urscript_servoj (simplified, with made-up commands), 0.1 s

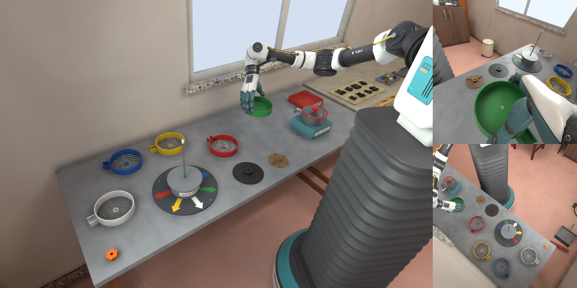R joints 18 54 75 94 -98 -49, 378 -444 162, -33 26 -91, 62 79 0, 96, tips 15 -23 117, 21 118 115, 4 116 121, -13 114 118, -28 109 99. Torso joints 435. Base. Camera 738 582 790, -13 -77 -63, -99 14 3
servoj([0.3200, 0.9353, 1.3058, 1.6468, -1.7186, -0.8539])
rq_move(0)
set_thumb([0.015, -0.023, 0.117])
set_index([0.021, 0.118, 0.115])
set_middle([0.004, 0.116, 0.121])
set_ring([-0.013, 0.114, 0.118])
set_little([-0.028, 0.109, 0.099])
set_torso([0.435])
set_base([0.000, 0.000, 0.0000])

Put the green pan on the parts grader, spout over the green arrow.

servoj([0.3588, 0.9538, 1.3310, 1.6438, -1.6329, -0.6780])
set_thumb([0.015, -0.011, 0.121])
set_index([0.021, 0.114, 0.117])
set_middle([0.004, 0.107, 0.123])
set_ring([-0.013, 0.112, 0.118])
set_little([-0.028, 0.110, 0.098])
